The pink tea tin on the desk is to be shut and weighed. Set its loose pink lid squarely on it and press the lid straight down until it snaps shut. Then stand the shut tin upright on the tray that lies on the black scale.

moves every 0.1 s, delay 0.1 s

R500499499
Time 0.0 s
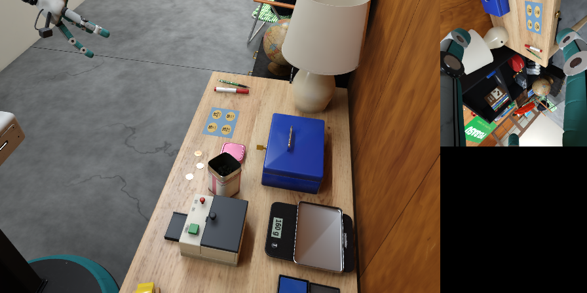C545 R421608473578557526462510592158t500410647i585472647m553573647r447573647l415472647e355513375

R505503498500501501500t500504500i496501500m498497500r502497500l504501500
R512508496500502503500t500507500i493502500m496494500r504494500l507502500
R520514494500504505500t500510500i491503500m494492500r506492500l509503500
R526519492500506506500t500510500i491503500m494492500r506492500l509503500
R532524490501507507500t500508500i491503500m494492500r506492500l509503500
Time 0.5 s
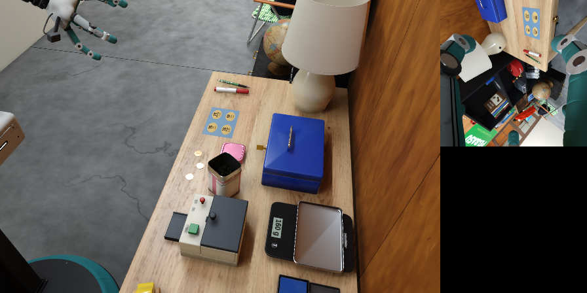C545 R429614471575562521467508594142t500421647i575475647m546564647r454564647l425475647e358515378

R538528489501507509500t500506500i490503500m494492500r506492500l510503500
R541530488500508510500t500505500i490503500m494492500r506492500l510503500
R541530488500508509500t500506500i496501500m498497500r502497500l504501500
R540530488500508509500t500506500i497501500m498497500r502497500l503501500
R540530488500509509500t500503500i490504500m494491500r506491500l510504500
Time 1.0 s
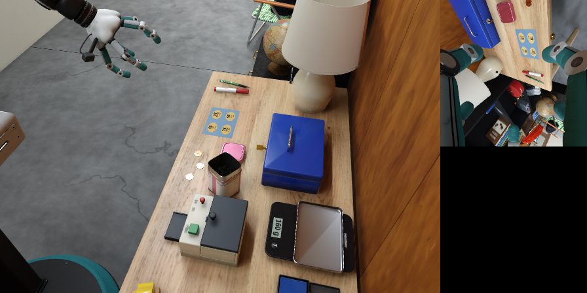C545 R450631465566574511480503598120t500432647i564479647m540555647r460555647l436479647e370520388

R541530489500509509500t500497500i500501500m500499500r500499500l500501500
R541530489501508510500t500499500i501500500m501501500r499501500l499500500
R540530488501508510500t500501500i500500499m500501500r500501500l500500499
R540530488500508509500t500504499i501499499m500501499r500501499l499499499
R539532489500508510500
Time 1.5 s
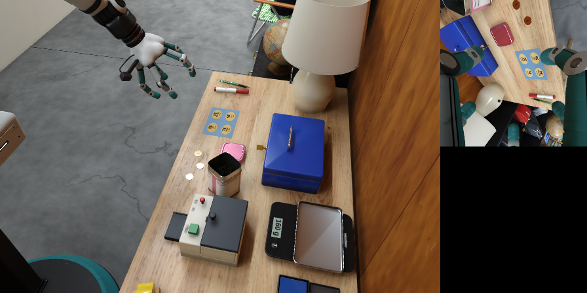C545 R470646460554584503495500600116t500432647i561480647m538552647r462552647l439480647e384528395

R538533489501508511500t500501500i502499500m501501500r499501500l498499500
R538533489501507512500
R537534489502506513500
R536535489502506513500
R535536490502506514500
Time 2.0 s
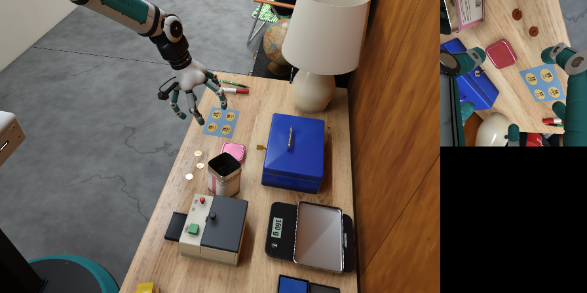C545 R491666454533594498508499600116t500434647i563479646m539553647r461553647l437479646e404546401

R532535491502506514500
R529533491502505513500
R526529492502504511500
R522524494502504509500
R518519495502503508500
